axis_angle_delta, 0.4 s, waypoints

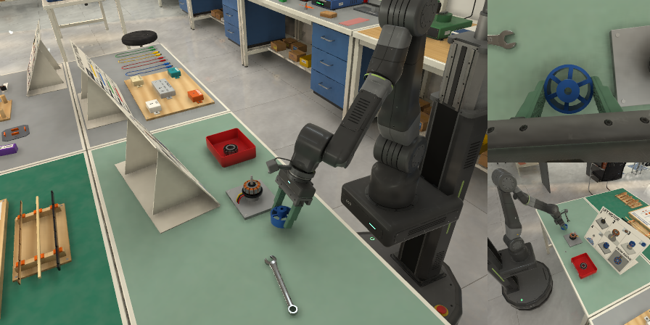R 492 64 41, 40 1 -92, 3 -100 0, 61. Camera 834 759 749, -28 -78 -56, -92 38 -7

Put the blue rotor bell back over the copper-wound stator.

position: 2.2 -12.1 8.9; rotation: -0.02 -0.01 -1.00 13.3; gripper: 5.1
